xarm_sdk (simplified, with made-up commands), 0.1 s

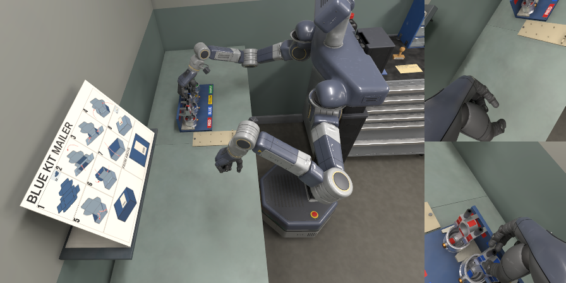R 645 -162 155, -1 -1 -100, 88 47 -1, 23, tips 15 28 124, 24 66 125, 6 65 126, -10 40 66, -21 39 60. L 419 372 241, -24 11 -96, -88 40 26, 12, tips 15 -27 124, 15 -65 125, 7 -43 74, -10 -40 66, -22 -39 60. Base. Camera 408 928 1074, 9 -64 -77, -100 -3 -9
right.set_servo_cartesian([644.8, -161.7, 155.2, -179.5, 0.1, 118.0])
right.set_gripper_position(200)
right.move_thumb(15.0, 27.9, 124.4)
right.move_index(23.8, 65.6, 125.5)
right.move_middle(6.5, 65.3, 125.5)
right.move_ring(-9.6, 39.7, 66.4)
right.move_little(-21.1, 39.1, 59.9)
left.set_servo_cartesian([419.1, 372.3, 241.2, 164.8, -0.2, -114.6])
left.set_gripper_position(106)
left.move_thumb(14.9, -27.3, 124.0)
left.move_index(15.5, -65.5, 125.1)
left.move_middle(6.6, -43.2, 73.9)
left.move_ring(-9.7, -40.2, 65.8)
left.move_little(-21.5, -38.9, 59.6)
base.move(0.0, 0.0, 0.0)

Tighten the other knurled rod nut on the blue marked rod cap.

right.set_servo_cartesian([646.4, -162.4, 156.5, -179.9, 0.0, 137.0])
right.move_thumb(15.1, 27.8, 124.3)
right.move_index(24.1, 65.6, 124.9)
right.move_middle(6.3, 66.0, 125.0)
right.move_ring(-9.6, 39.8, 66.4)
right.move_little(-20.9, 39.0, 59.9)
left.set_servo_cartesian([419.0, 372.3, 241.3, 164.7, -0.1, -114.6])
left.set_gripper_position(103)
left.move_thumb(14.7, -27.2, 124.0)
left.move_index(14.5, -65.6, 124.8)
left.move_middle(6.5, -43.2, 73.9)
left.move_ring(-9.8, -40.3, 65.9)
left.move_little(-21.3, -38.8, 59.6)
base.move(0.1, -0.1, 0.0)
